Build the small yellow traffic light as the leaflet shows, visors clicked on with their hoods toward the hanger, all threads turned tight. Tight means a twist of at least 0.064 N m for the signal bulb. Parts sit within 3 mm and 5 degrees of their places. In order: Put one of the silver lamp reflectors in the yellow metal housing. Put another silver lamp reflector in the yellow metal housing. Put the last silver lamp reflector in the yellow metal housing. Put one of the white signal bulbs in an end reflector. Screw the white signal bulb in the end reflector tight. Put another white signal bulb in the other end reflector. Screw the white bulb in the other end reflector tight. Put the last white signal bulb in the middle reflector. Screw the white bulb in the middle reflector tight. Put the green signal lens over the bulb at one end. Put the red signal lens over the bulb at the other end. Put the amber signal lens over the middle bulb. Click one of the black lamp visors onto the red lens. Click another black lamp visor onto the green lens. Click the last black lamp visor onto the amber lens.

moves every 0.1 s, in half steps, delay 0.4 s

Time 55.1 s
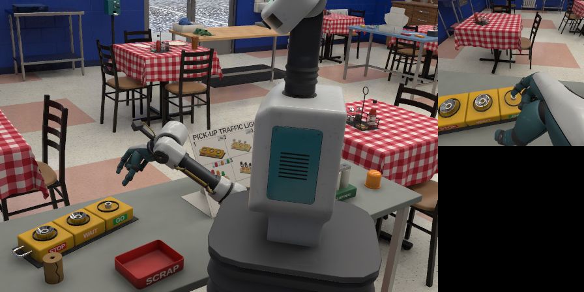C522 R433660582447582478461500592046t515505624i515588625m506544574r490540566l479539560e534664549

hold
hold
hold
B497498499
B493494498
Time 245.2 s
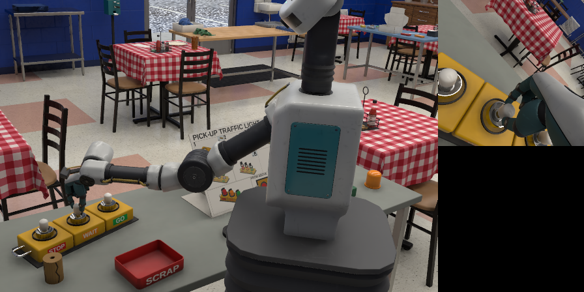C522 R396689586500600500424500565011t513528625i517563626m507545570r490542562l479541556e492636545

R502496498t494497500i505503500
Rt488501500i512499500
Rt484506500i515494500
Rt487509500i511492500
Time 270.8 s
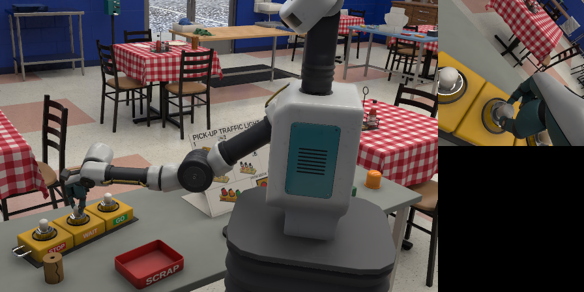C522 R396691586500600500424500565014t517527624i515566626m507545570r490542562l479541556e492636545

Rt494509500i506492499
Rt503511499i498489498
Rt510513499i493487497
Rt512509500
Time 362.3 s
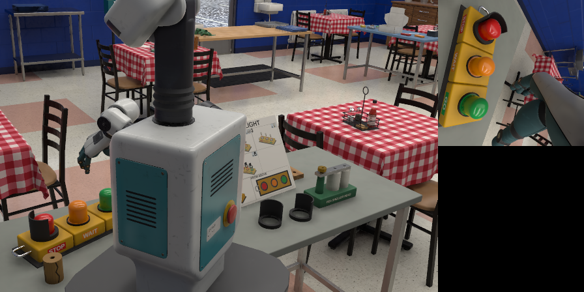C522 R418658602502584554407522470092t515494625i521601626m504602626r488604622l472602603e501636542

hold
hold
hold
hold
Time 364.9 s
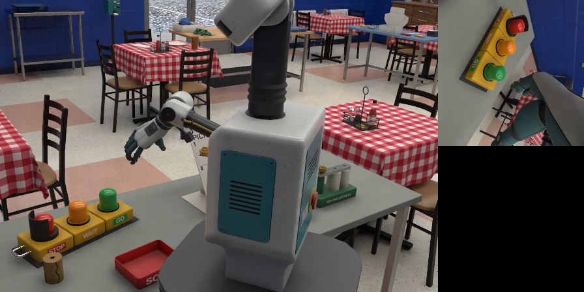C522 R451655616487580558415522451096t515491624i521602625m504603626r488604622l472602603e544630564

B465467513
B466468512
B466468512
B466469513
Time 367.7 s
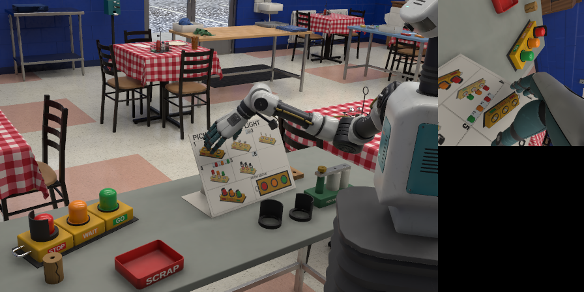C522 R510655645477580555426522436096t515491624i521602625m504603626r488604622l472602603e609630609

R586552513481468474500
R602546511475462473500
R611536506469460475500
R612524495470456479500
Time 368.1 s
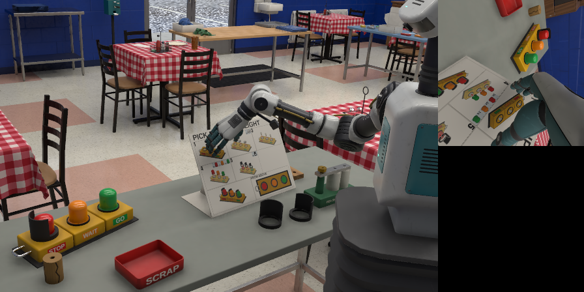C522 R513658645478583552430524433096t515491624i521602625m504603626r488604622l472602603e611628611

R611518488472452483500
R604526476482450484500
R601540467492448483500
R600550461496446480500
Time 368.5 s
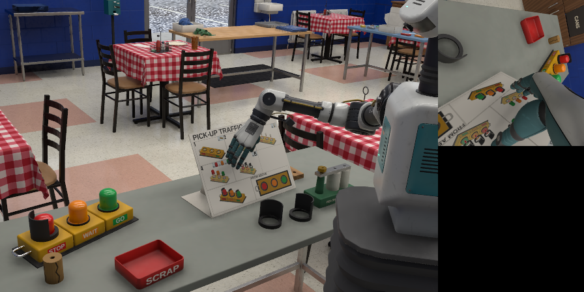C522 R535670646484594529457520412096t515491624i521602625m504603626r488604622l472602603e622612619

R598546459496446480500
R594540459494448481500
R588532462490452483500
R575524467490460487500
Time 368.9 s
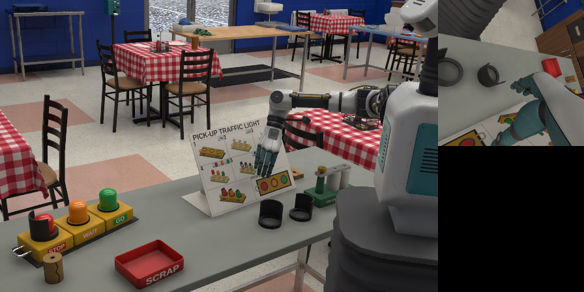C522 R553675642486598515487513402096t515491624i521602625m504603626r488604622l472602603e626605621

R563516473491468489500
R546510479493476491500
R528504485493486495500
R515500490496492496500
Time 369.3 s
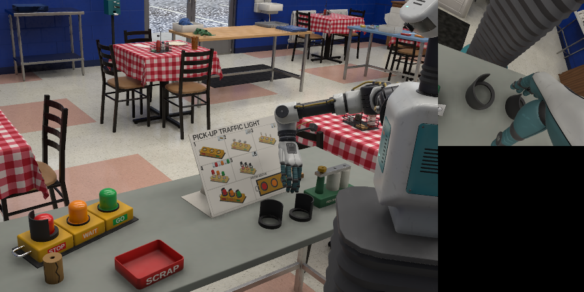C522 R572684634494600507524508403096t515491624i521602625m504603626r488604622l472602603e629602621

hold
hold
hold
R502502498502494500500
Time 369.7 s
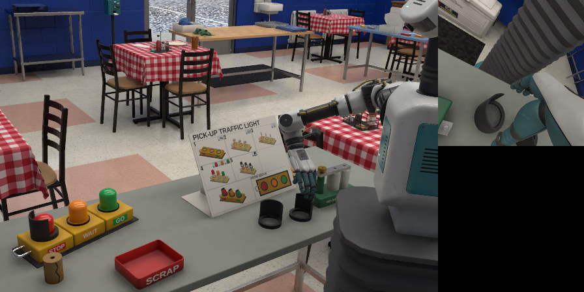C522 R582688630499600500541501409096t515491624i521602625m504603626r488604622l472602603e630600621

R500508498502488500500
R498528498502486500500
R498544500500490500500
R500548496
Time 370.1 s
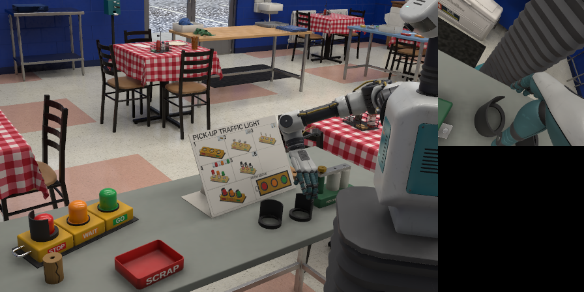C522 R582688629500600500543500410096t515491624i521602625m504603626r488604622l472602603e631601621

R500538496
R500520496
R500506498
hold
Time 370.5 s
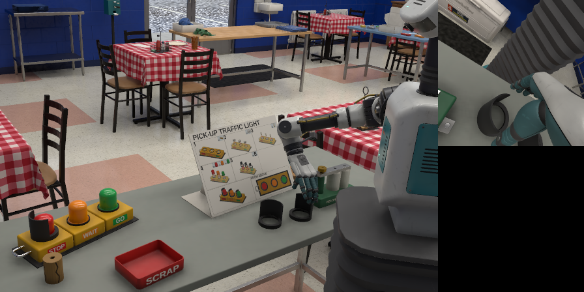C522 R582693630500600500549500413096t515491624i521602625m504603626r488604622l472602603e632614617

hold
hold
hold
hold
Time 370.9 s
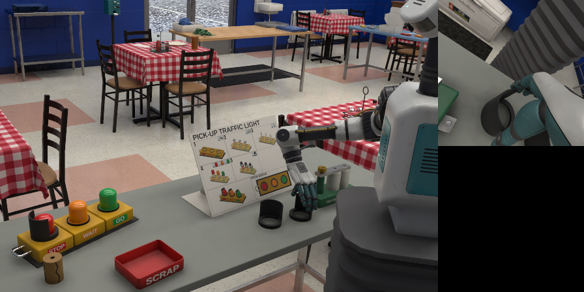C522 R582699630500600500550500413096t515491624i521602625m504603626r488604622l472602603e631622613

R498496498
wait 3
Rt500513501i500490500m500489500r500489500l500491504
hold
Ri500490499m500489499r500489500l500492504
Rt500497501i500503500m500494500l501494502
Rt500503501i500495501m500501500l501499501
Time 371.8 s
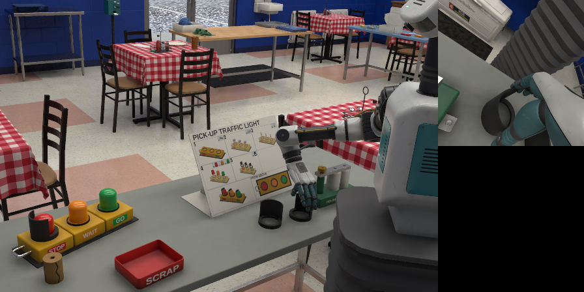C522 R582699630500600500550500413096t515491624i521602625m504603626r488604622l472602603e631622613

Rt501516500i500489501m500496500r500497500l500497501
Rt501529500i500483501m500494500
Ri500487500
Rt501521498i499484499m500495499r500497500l500498501
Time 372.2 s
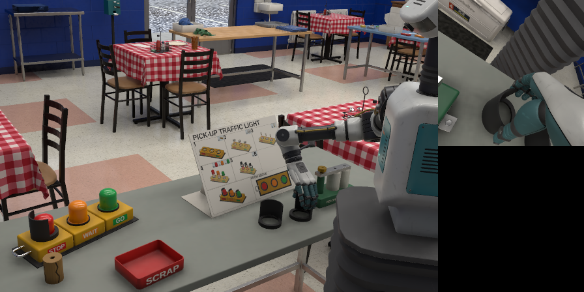C522 R582699630500600500550500413076t515502626i521594625m504591625r488592622l472593608e631622613

Rt502519498i499481499m500496499
Rr500497500l500498500
R500478498t503520497i499479499m500497500r500496500l500496500
R500454498t503522497i499479499m500497500
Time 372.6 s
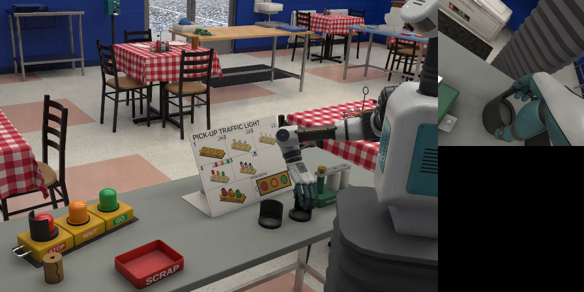C522 R582699630500600500550500413065t514509626i522593626m504585625r488589622l472590609e631622613

R484436504512504499500
R461428510524514497500t503524497i499477499m500496500r500496500l500497500
R437434515536524498500t503525497i498476499m500496500r500496500l500496500
R424444519542530499500
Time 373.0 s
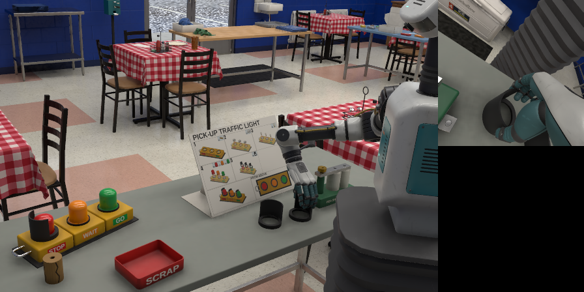C522 R582698629500600500550500413063t514508626i522592625m504582624r488586622l472587609e631621614

R417450517545536503500
R417448515543538507500
R421440513541540509500
R424436508540542514500t503521497i499479499r500499500
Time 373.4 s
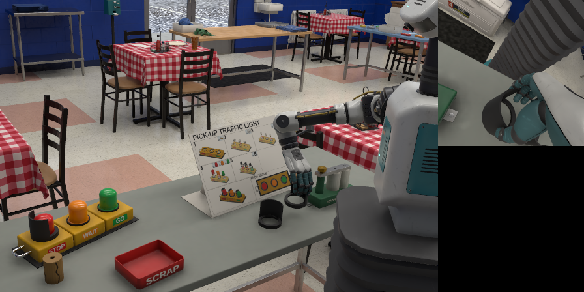C522 R574684633503598518540515410061t514509625i522592625m504577624r488581622l472582609e629611618

R426434504534544518500t503519498i499480499m500501500
R426436500529544523500t503517498i499481499
R423448495521544528500t502514499i499483500m500502500
R420462487514542535500t501509499i500486500m500503500
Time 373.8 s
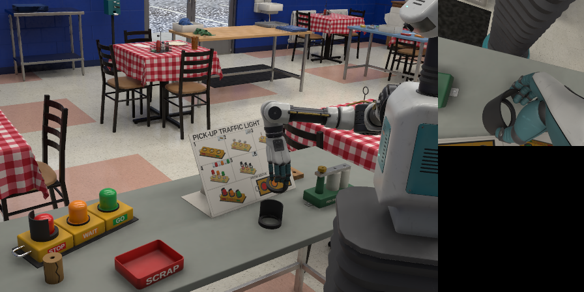C522 R559675637507591542518540410060t515509625i521592625m504576624r488580622l472581609e623619616

R415470481509540541500t500506500i500489500m500504501
R417470479505538544500t500506500
R417464479501536546500
R417458477497534549500t501511500i499489500
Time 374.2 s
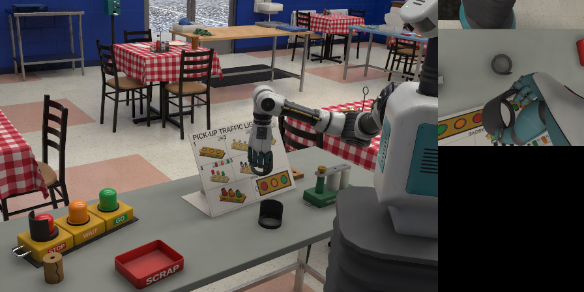C522 R542662639510581557479558421062t516507625i521591625m504577624r488579622l472581609e612628611

R419450477495532547500t501517499i499486500m500498499
R421446475491532547500t501519499i499485500m500497499
R423438474489530547500
R427434474487528550500t501516500i500485500r500498500l500498500
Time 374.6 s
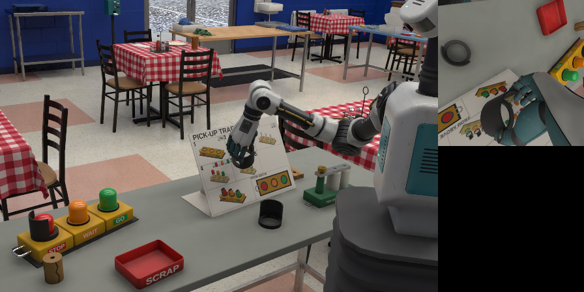C522 R527657636502581558446550432066t515505624i521589625m504581625r488579622l472581609e607632608

R435434475487524546500t501511500i500487500
R445438476487522542500t501508500i500489500m500501500
R457446479490516533500t501507500i499489500m500502501
R468456481491512527500t501508500
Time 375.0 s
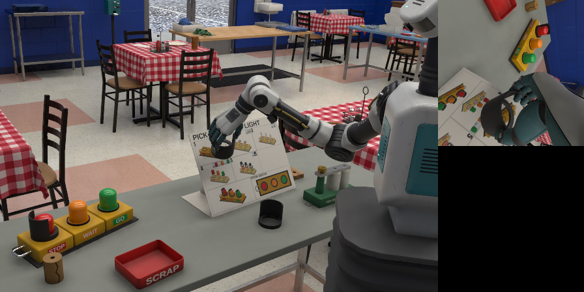C522 R510646631488583555420524446063t515506624i521590625m504578624r488579622l472581609e602635604

R481470488494506517500t501510500i499488500m500501500
R491486493t501512500m500499500
R500494496500500502500t501514500i499487500
Rm500499500
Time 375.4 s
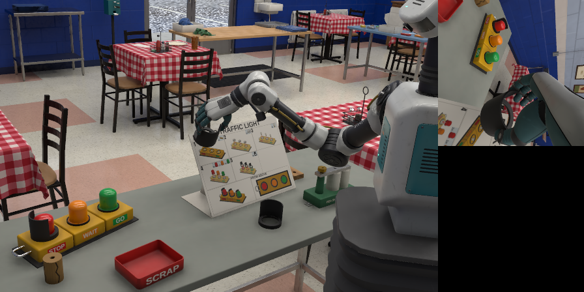C522 R497634627471581551409493459064t515505624i521590625m504579625r488577622l472579609e596638600

Ri499488500
R502498498t501512500
Rt500511500i500489500
Rm500501500 B502502499
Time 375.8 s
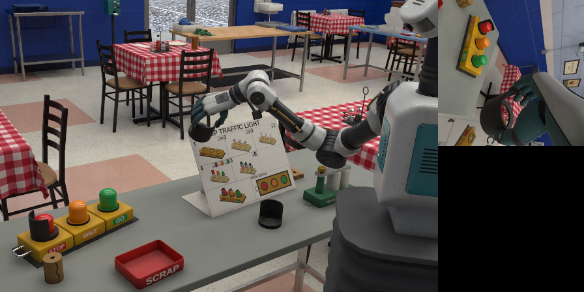C522 R494631626468581550409487461064t515505624i521589625m504579625r488577622l472579609e595638599

Rt500510500 B506505496
B511510492
Rt501512500i499488500 B516516488
Rt501513500i499487500m500499500 B521521485
Rt501514500 B526525481
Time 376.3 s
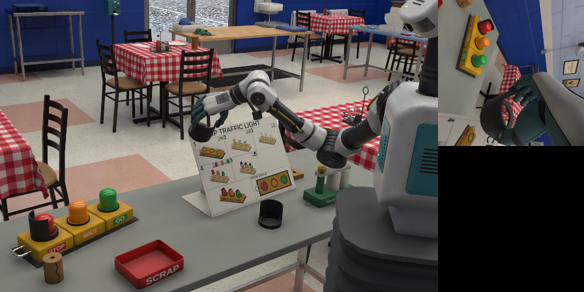C522 R495631626468580550409487461064t515505624i521589625m504579625r488577622l472579609e595638599

B531529478
Ri499488500 B535533475
Rt501512500 B539536472
B542538470
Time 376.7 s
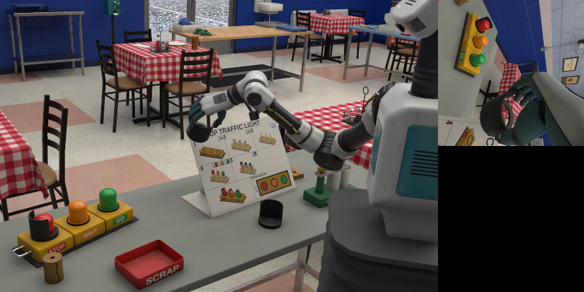C522 R492631625469580551407487464064t515505624i521589625m504580625r488577622l472579609e591639595

Rt501511500i500489500 B545542468
Rm500501500 B548545466
B550546464
Ri499489500 B552547463
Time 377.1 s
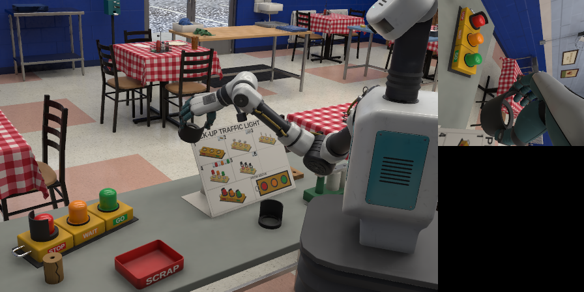C522 R484631622473580553405487471064t515506625i521589625m504579625r488577622l472579609e581638585

Rt501512500i499488500 B553548463
Rt501513500i499487500m500499500 B553548463
Rt501514500 B552547463
B550546464
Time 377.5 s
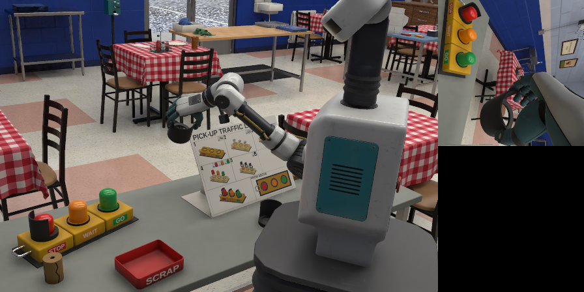C522 R474631620479580555403487481064t515505625i522589625m504579625r488577622l472579609e567638573

B550546464
Rt501513500i499488500 B547544466
B546542468
B543539470
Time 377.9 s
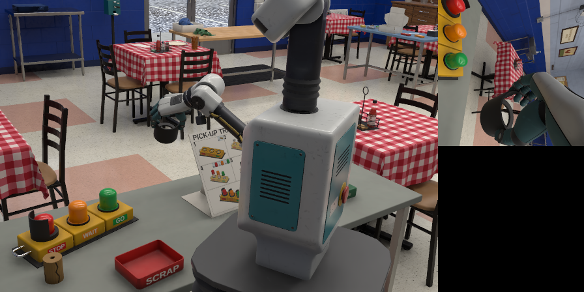C522 R462631619485580557401487492064t515505625i521589625m504579625r488577622l472579609e550638562

Rt501512500 B539536472
B535532475
B530528478
B525524481
